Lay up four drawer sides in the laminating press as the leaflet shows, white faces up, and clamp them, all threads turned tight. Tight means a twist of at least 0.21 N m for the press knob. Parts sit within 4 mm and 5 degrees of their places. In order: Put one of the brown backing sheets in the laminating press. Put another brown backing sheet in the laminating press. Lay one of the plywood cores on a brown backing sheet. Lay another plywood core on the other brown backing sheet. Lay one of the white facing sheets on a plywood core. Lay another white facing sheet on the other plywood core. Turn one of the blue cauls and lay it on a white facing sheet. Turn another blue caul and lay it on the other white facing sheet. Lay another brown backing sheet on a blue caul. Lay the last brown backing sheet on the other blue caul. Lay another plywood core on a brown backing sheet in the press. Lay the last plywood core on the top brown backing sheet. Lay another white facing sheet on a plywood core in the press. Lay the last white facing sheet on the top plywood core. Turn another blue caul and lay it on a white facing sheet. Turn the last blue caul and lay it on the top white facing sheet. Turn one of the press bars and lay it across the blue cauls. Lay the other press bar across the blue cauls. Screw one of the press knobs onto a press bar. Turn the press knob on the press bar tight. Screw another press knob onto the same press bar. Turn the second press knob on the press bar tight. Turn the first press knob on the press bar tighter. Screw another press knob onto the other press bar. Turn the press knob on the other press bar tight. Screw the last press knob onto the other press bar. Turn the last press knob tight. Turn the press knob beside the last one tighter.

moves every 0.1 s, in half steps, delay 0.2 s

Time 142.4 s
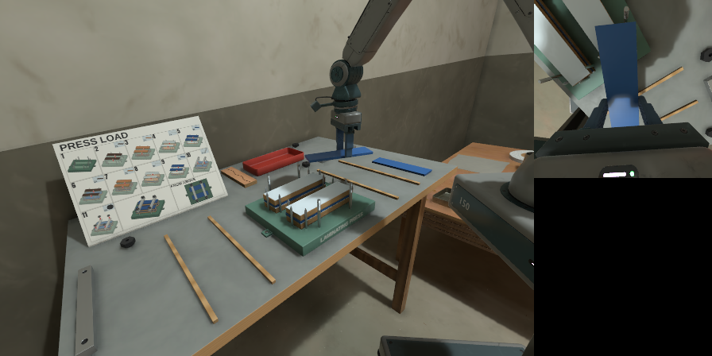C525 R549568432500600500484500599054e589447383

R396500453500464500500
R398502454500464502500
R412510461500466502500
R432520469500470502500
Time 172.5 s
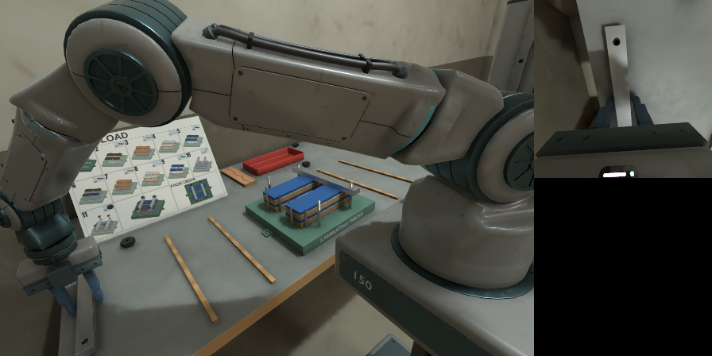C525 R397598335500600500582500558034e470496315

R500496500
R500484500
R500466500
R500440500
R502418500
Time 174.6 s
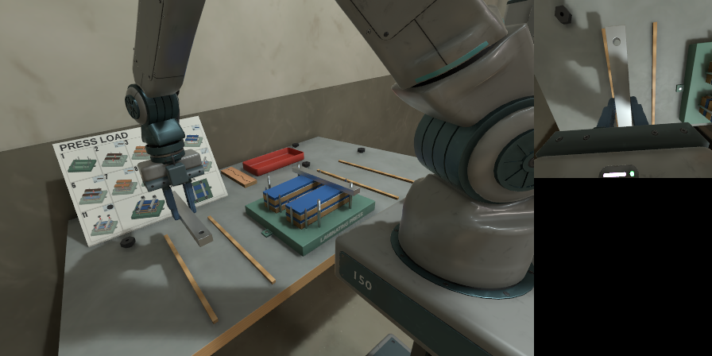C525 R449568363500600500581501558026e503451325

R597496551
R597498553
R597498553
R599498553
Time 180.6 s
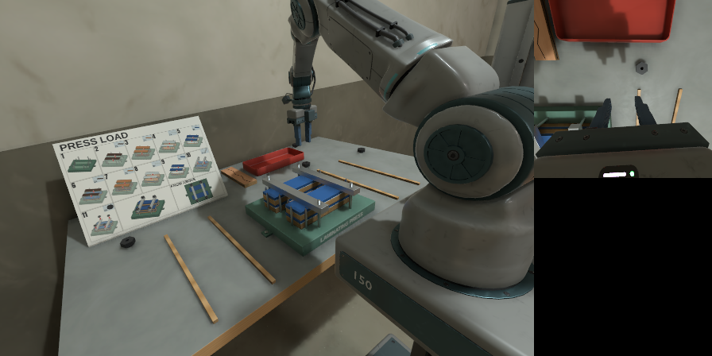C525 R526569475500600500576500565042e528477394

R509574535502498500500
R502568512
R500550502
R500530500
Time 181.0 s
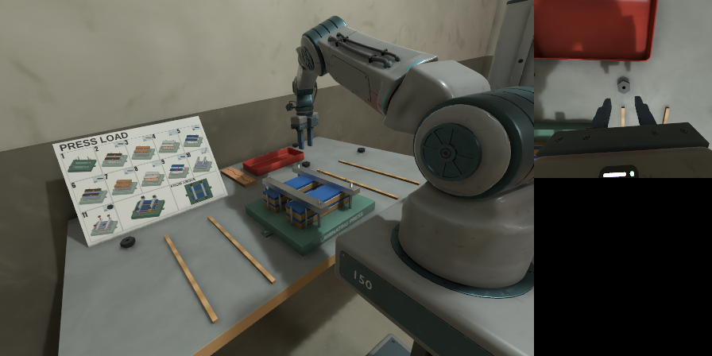C525 R530580489500600499575500566042e533495406

hold
hold
hold
hold
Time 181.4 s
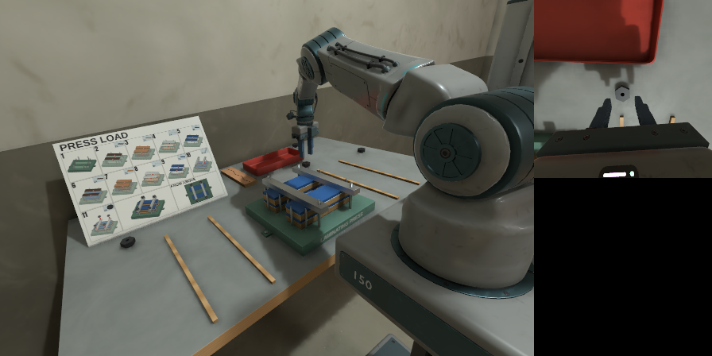C525 R530587489500600500575500566042e533499407

hold
R498516500
R498530500500498500500
R498540500
R498538500
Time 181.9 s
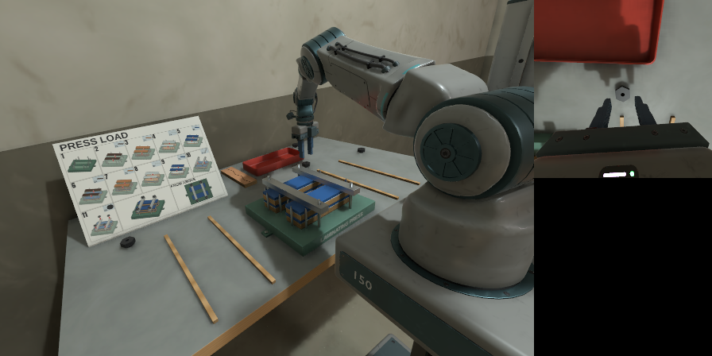C525 R530588489500600500575500566042e533499407

R500532498
R500522500
R500512500
hold
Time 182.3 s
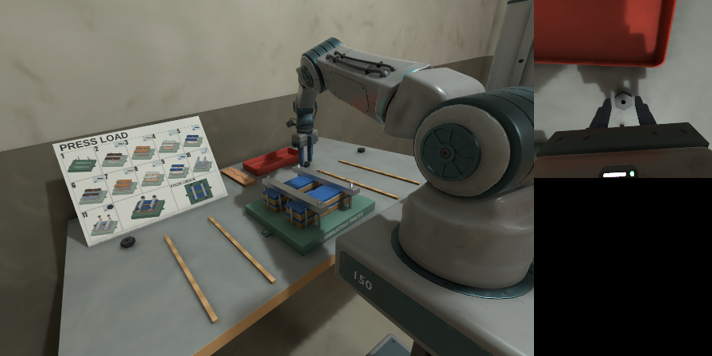C525 R529596489500600500574500567042e533504408

hold
hold
R500498500500500500474
hold
hold
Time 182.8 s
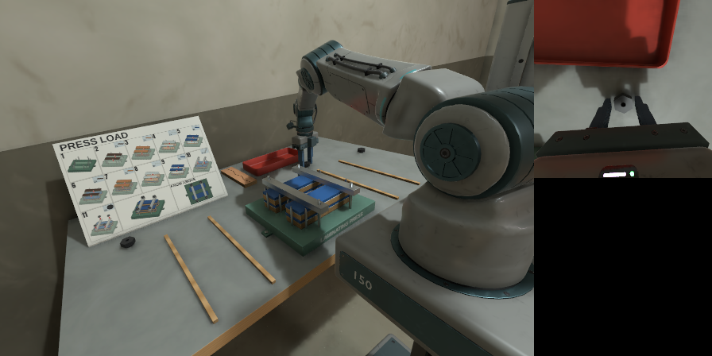C525 R529597489500600500574500567042e533505408

R500500500
R500492500
R500478500
R500454498500494500500
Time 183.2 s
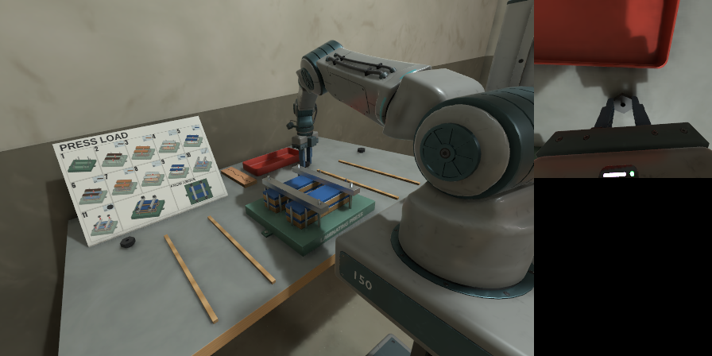C525 R529597489500600500574500567030e533505408

R500432498500486500500
R500410500500476500500
R500398500500470500500
R501396496498466500500
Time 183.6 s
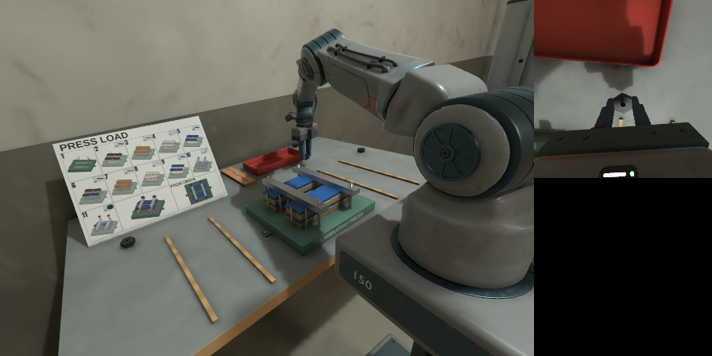C525 R529587489500600500570500572030e533499407

R503404485498464500500
R504422472500466500500
R507444458500468500500
R507464445500472500500
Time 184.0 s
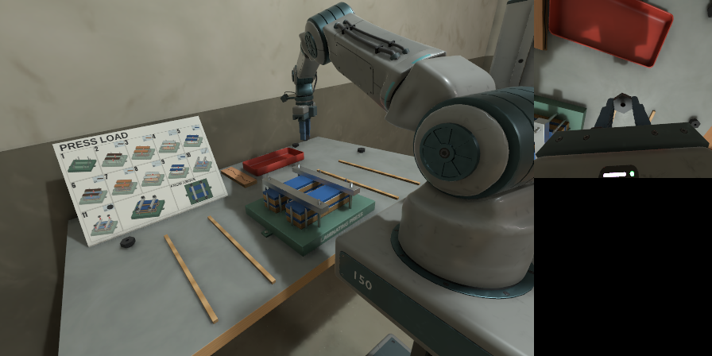C525 R530566488500600500550500586030e535488403

R509480439500474500500e492434455
R511490436500476500500
R511496434500478498500
R511498436498478498500
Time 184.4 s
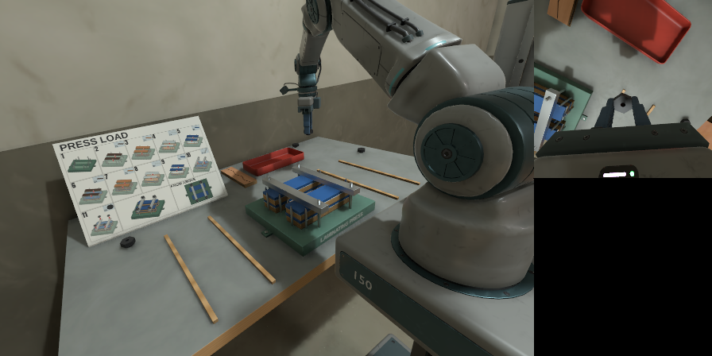C525 R532560476500600501532500595030e535473395

R511498436498478500500
R509498437500480500500
R509498435500480500500
R509500435500480500500
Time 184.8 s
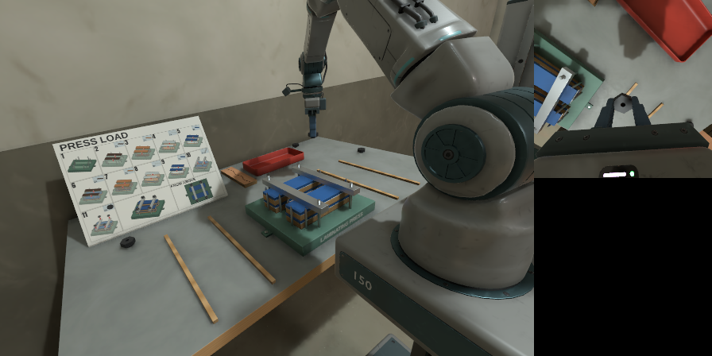C525 R534559463500600500517500599030e536462386

R511500436500480500500
R511498436500480500500
R511498434498478500500
R511500436498478500500
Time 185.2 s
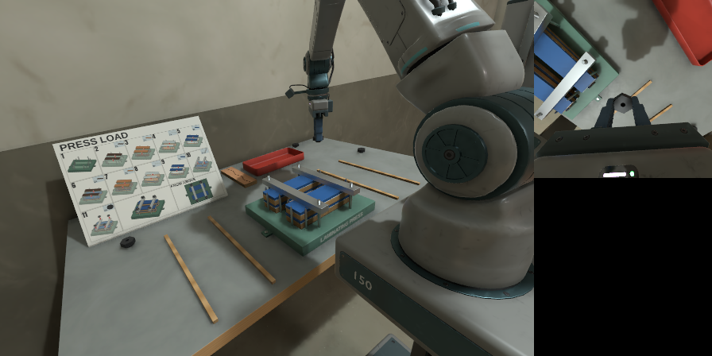C525 R536559450500600501502499600030e538454377

R511500436500480500500
R511498436500480500500
R511498434500478498500
R511500436498478498500
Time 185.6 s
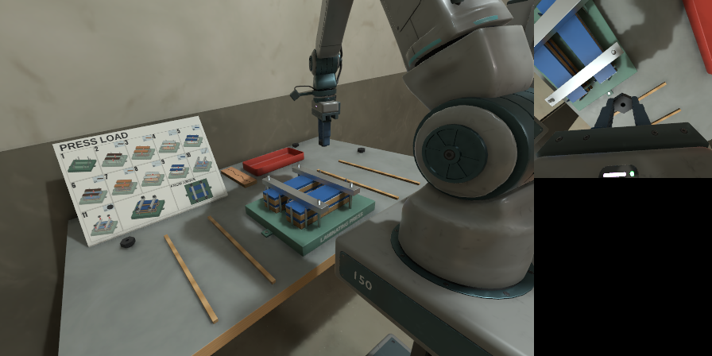C525 R538559437500600501487499599030e541447369

R509500437500480500500
R511498436500480500500
R511498434500480500500
R509500435498478500500
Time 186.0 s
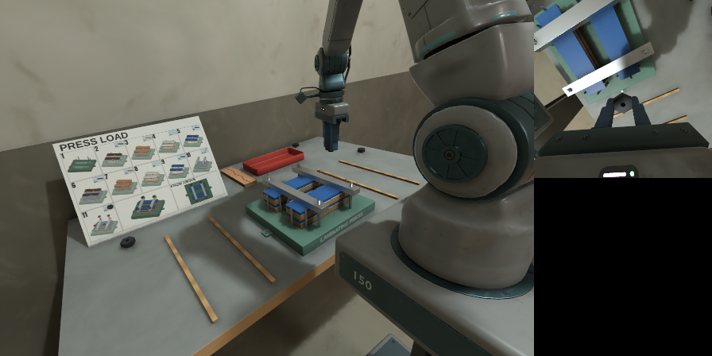C525 R540559424500600501472499596030e545442360

R509500435498478500500
R511500436500480500500
R511498436500480500500
R511500436500480500500
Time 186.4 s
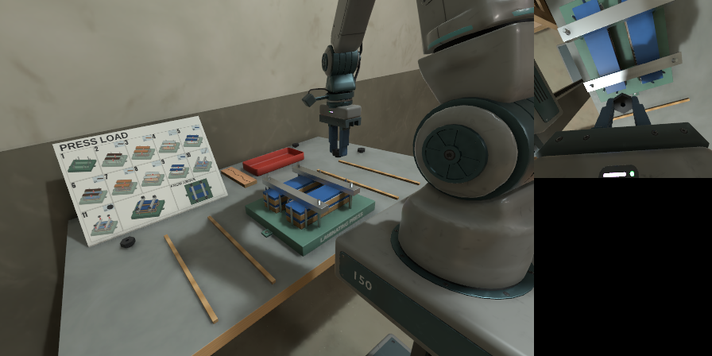C525 R542559410500600500458500591030e549437352

R509500437498478500500
R509500445500480500500
R507498456500486500500
R504500472500492500500
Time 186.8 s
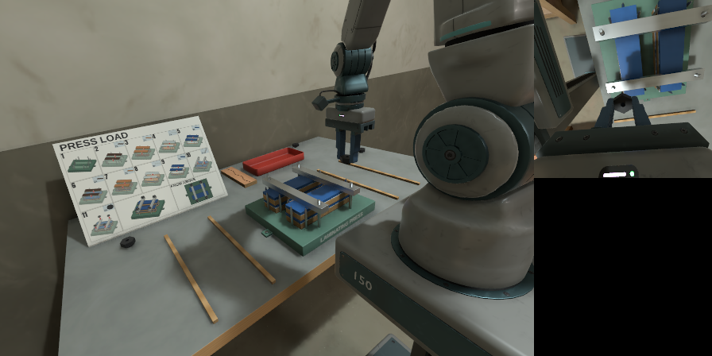C525 R545559397500600500445500583030e553434342

R501500487
hold
hold
hold
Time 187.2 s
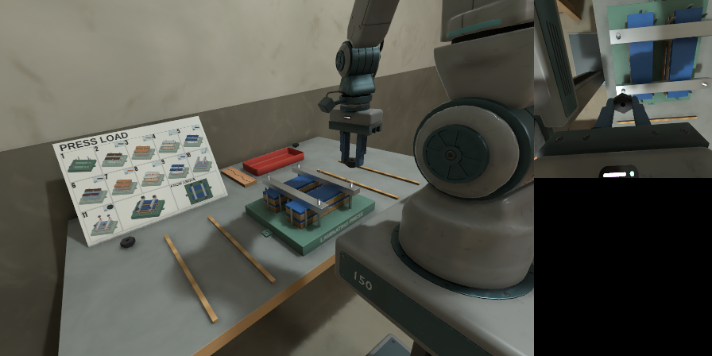C525 R546559392500600500441499580030e555433337

hold
R500512502
R502524502
R502536502
R502540500
R502538498
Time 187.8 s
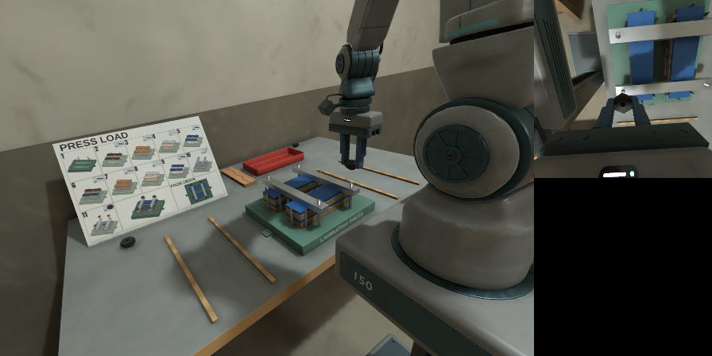C525 R546562392500600500441500580030e554433340

R500528500
R500514500
R500504500
hold
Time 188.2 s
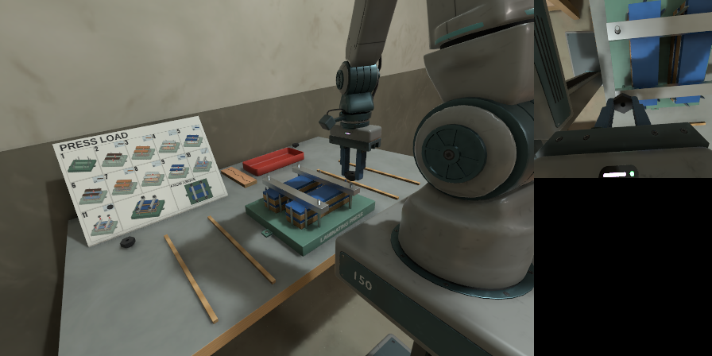C525 R546569392500600500441500581030e551435347

hold
R498504500
R498508500
R500512500
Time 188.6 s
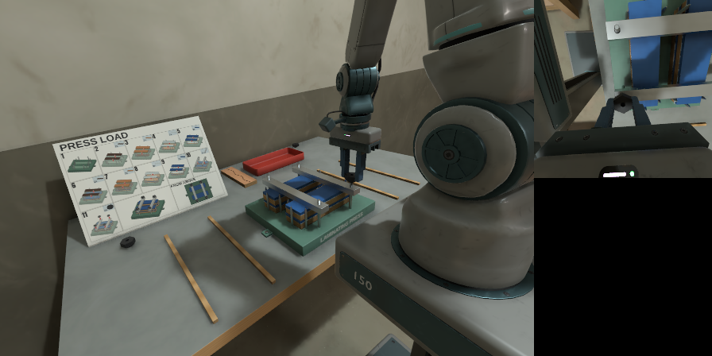C525 R546570393500600500441499580030e551436347

R500514500
R500514500
R500510500
R500506500
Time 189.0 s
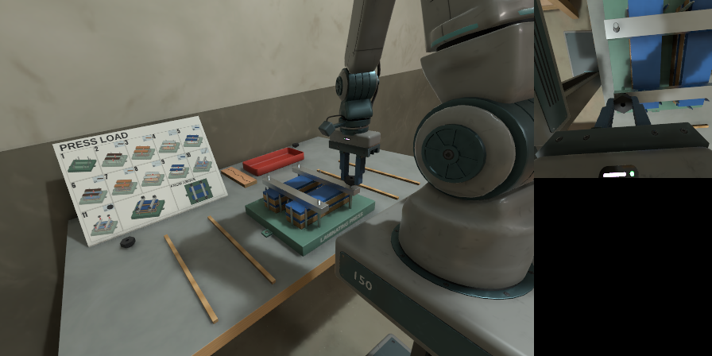C525 R546572393500600500441500581030e550436350

hold
hold
R500504500500544500500
R500504500500588498500
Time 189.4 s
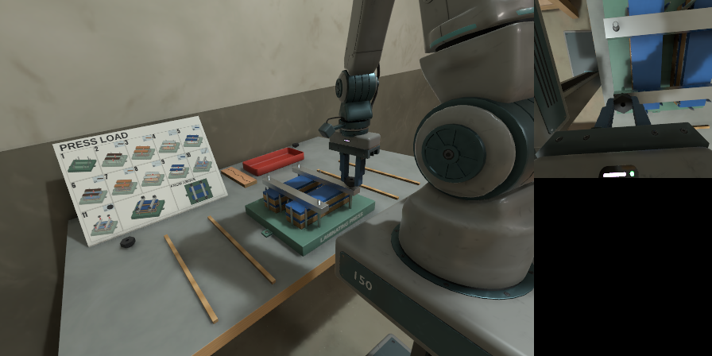C525 R546573393500600500441500581030e550437351

R500504500500610498500
R500504500500612500500
R500504500500614500500
R500504500500614498500
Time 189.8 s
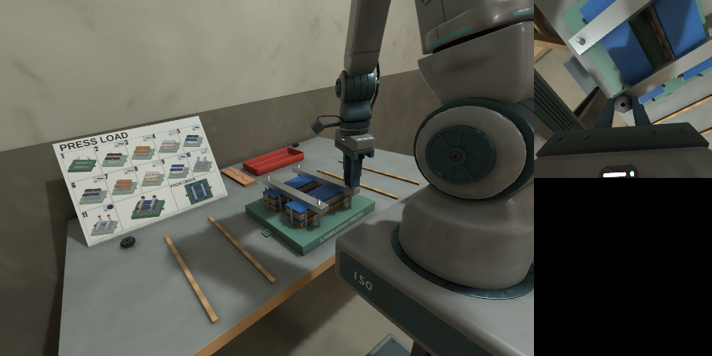C525 R546573393500600500495500600030e547437351

R500504500500614498500
R500504500500614500500
R500504500500614500500
R500504500500612498500
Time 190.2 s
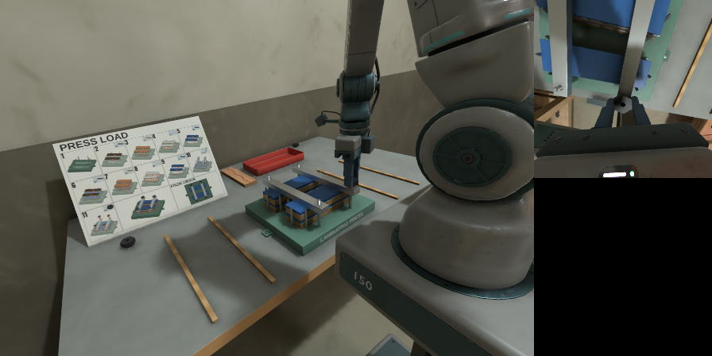C525 R546573393500600500568500573030e542438350

R500504500500612498500
R500504500500614498500
R500504500500614498500
R500504500500614500500
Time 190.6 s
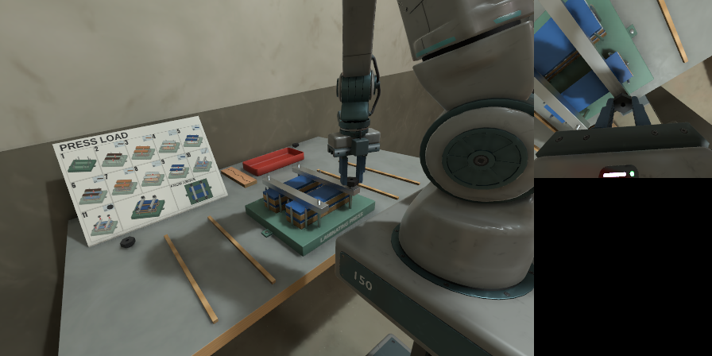C525 R546573393500600500600500503030e536439349

R500504500500614498500
R500502500500614498500
R500502500500612500500
R500502500500612498500
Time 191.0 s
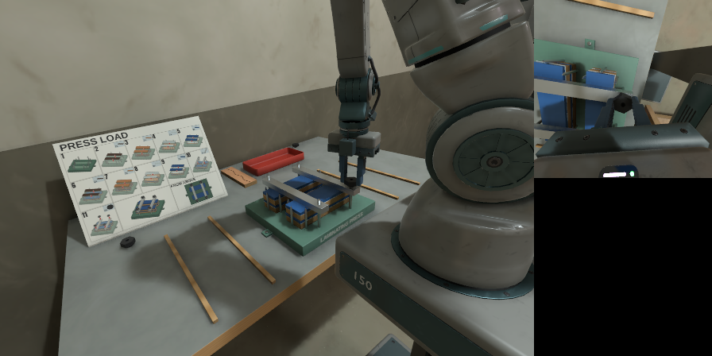C525 R546573393500600500571500430030e528441348

R500502500500612498500
R500502500500614500500
R500502500500614500500
R500502500500612498500
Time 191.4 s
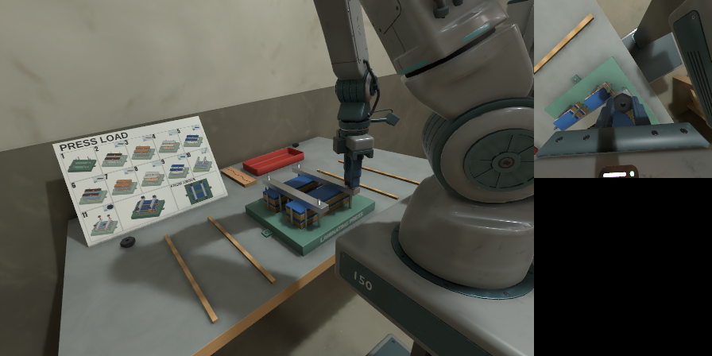C525 R546573393500600500500500400030e518445346

R500502502500612498500
R500502502500612500500
R500502502500612498500
R500502502500604498500
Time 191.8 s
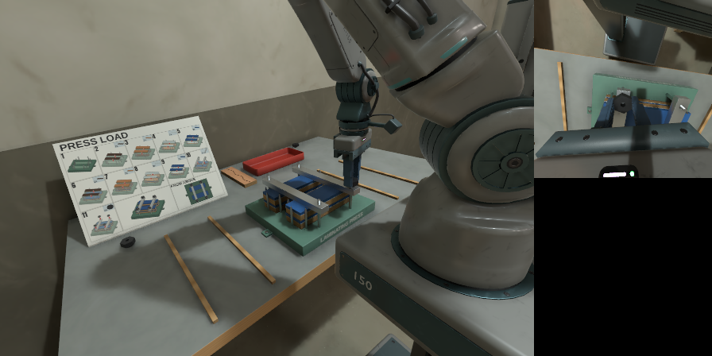C525 R546573392500600500428500431030e506452345

R500502502500568500500
hold
hold
hold
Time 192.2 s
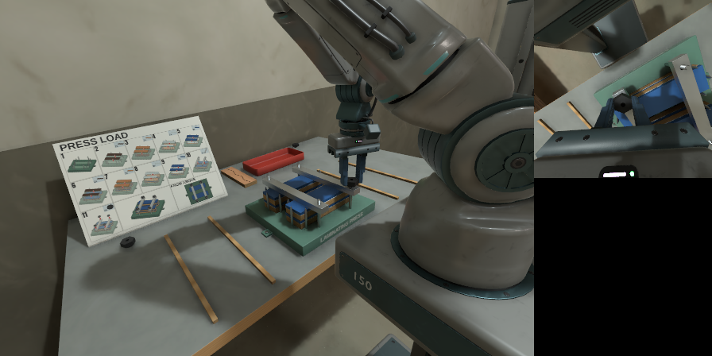C525 R546573392500600500401500483030e497459345

R500500500500500500500
hold
hold
hold
R500500500500500500513
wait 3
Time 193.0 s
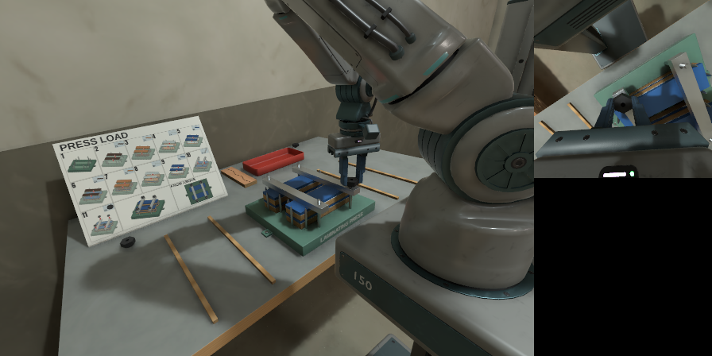C525 R546573392500600500401500484042e497460345

R500500500500482500500
R500502502500438500500
R500502502500400500500
R500500500500386500500
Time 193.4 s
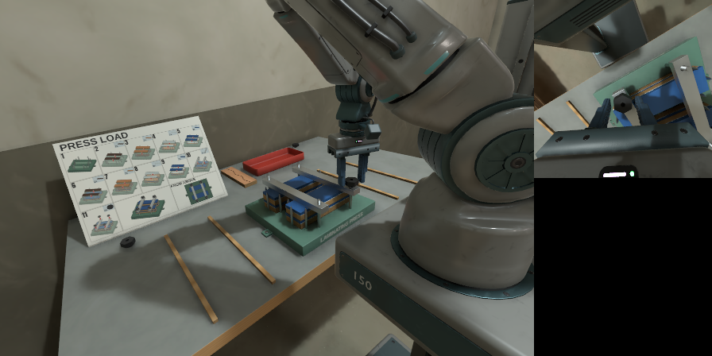C525 R546573392500600500403500475043e497459345

R500498500500384500500
R500500500500382500500
R500500500500382500500
R500500500498382500500
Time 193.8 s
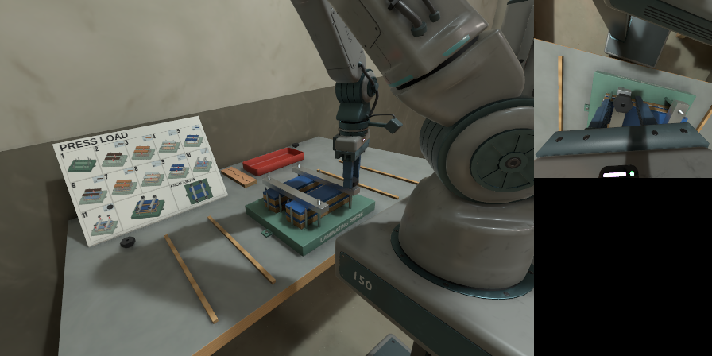C525 R546573393500600500451500413043e508451346

R500500498498384500500
R500500500500384500500
R500498500500382502500
R500498500500382502500
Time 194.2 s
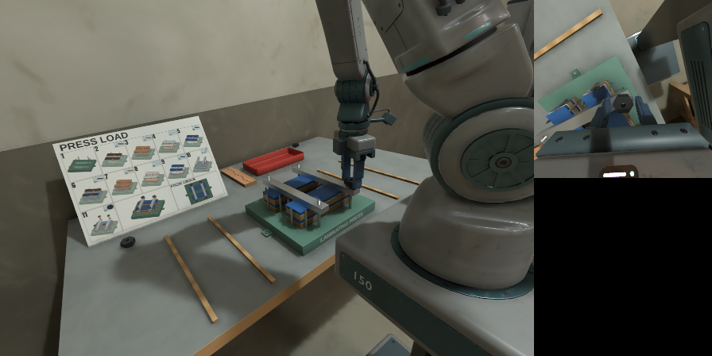C525 R546574393500600500532500405043e520445347

R500500500500384500500
R500500500500384500500
R500500500498384500500
R500500500498384500500
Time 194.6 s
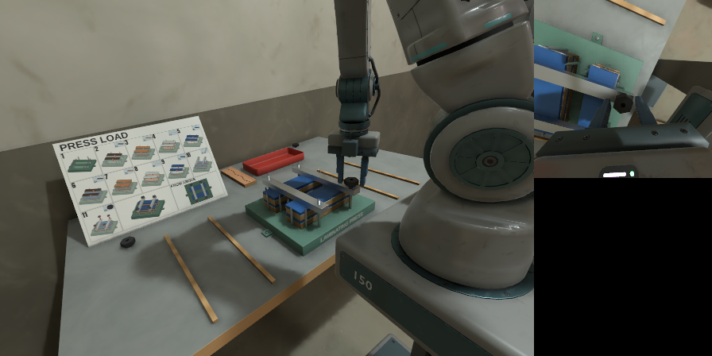C525 R546574393500600500592500461043e531440348

R500500500500382500500
R500500498500382500500
R500500498500384500500
R500500500500384502500
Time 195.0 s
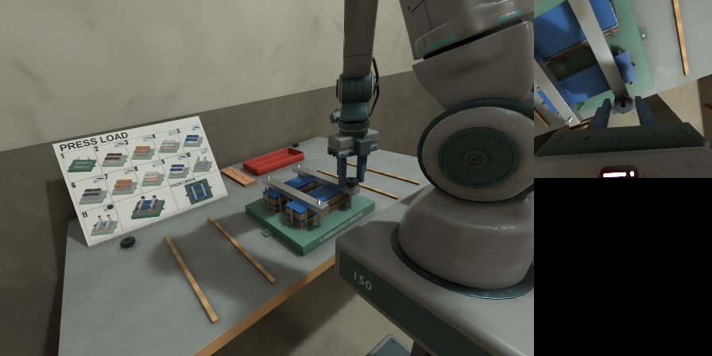C525 R546573393500600500590500543043e538439350

R500500500498400502500
R500500500498442500500
hold
hold
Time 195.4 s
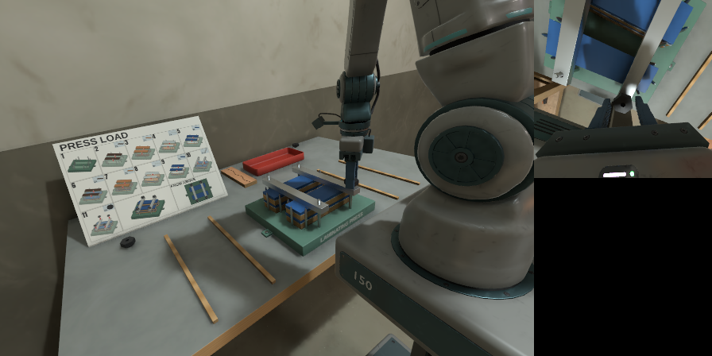C525 R546573393500600500537500593043e544438351

hold
R502500500500502500473
R500500500
hold
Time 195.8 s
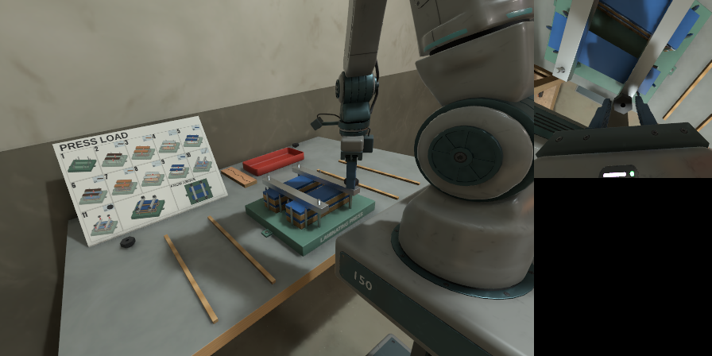C525 R546573393500600499535500594043e544438351

hold
R500500500500516500500
R500500500502558500500
R500500500502596500500
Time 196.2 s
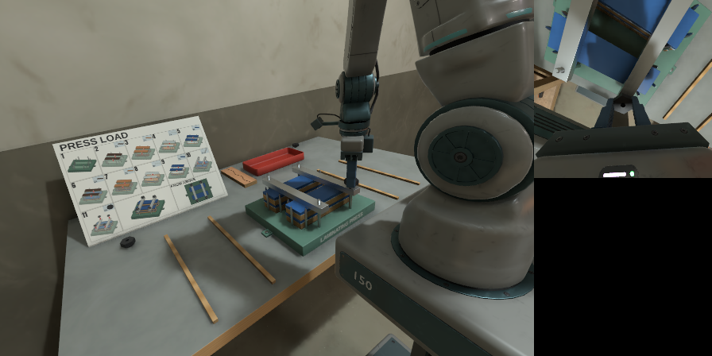C525 R546574393500600499536500593030e544438351

R500500500500614498500
R500500500500616498500
R500500500502616498500
R500500500502616498500
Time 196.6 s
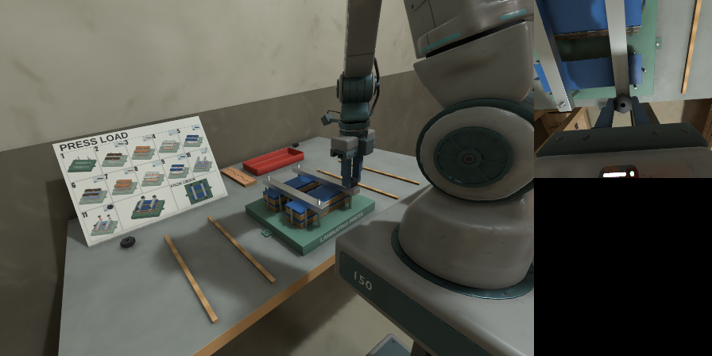C525 R546574393500600499586501551030e541438350

R500500500500616498500
R500500500500614498500
R500498500500614498500e447514491
R500498500500616498500
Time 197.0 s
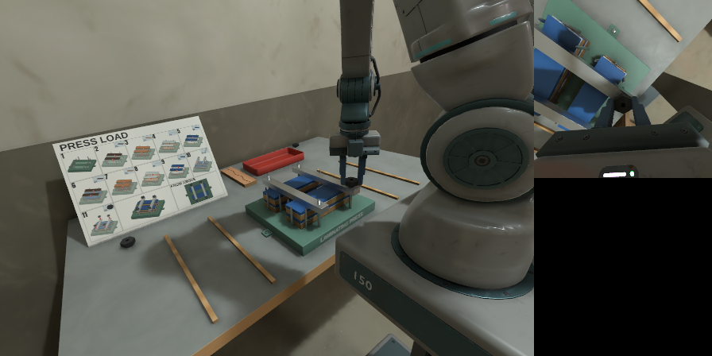C525 R546574393499600500596501471030e534439349

R500498500499616496500
R500498500499616496500
R500498500500616498500
R500498500500614498500
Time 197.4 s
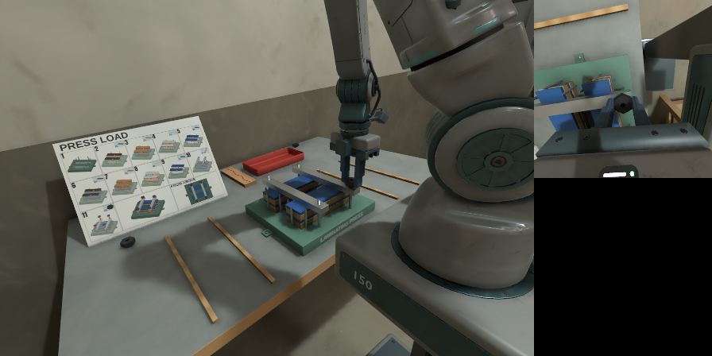C525 R546574393499600500544500410030e524443348

R500498500500614498500
R500498500500616498500
R500498502500616498500
R500498502498616498500
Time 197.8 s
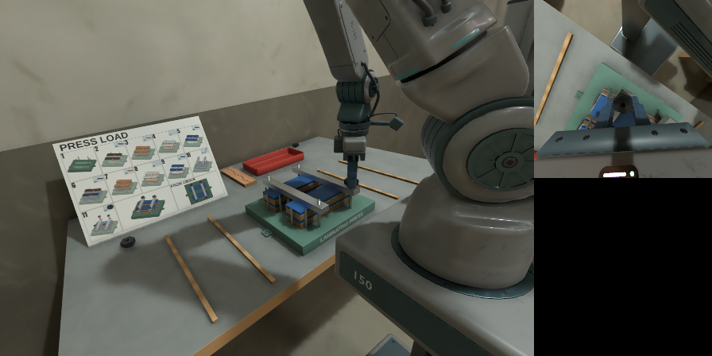C525 R546574392499600500464500407030e513448346

R500498502498616498500
R500498502500616498500
R500498502500614498500
R500498502500598498500
